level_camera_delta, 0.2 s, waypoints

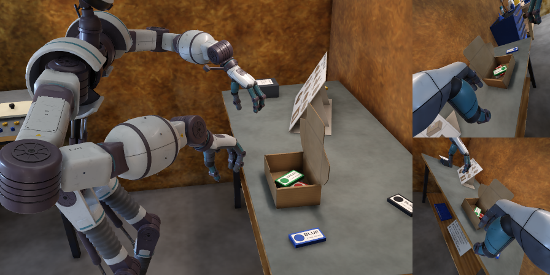R 9 725 1139, 10 99 9, 77 -14 62, 45, tips 21 25 153, 30 91 155, 6 91 154. L 119 719 1599, 12 99 -10, -74 15 65, 69, tips 21 -13 153, 30 -103 155, 6 -103 154. Base. Camera 946, -3 47 88, 100 7 0

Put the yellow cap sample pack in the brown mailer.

R500500501500500500499t500500500i500500500m500500500 L501501501500500500501t500500500i500500500 B510522497
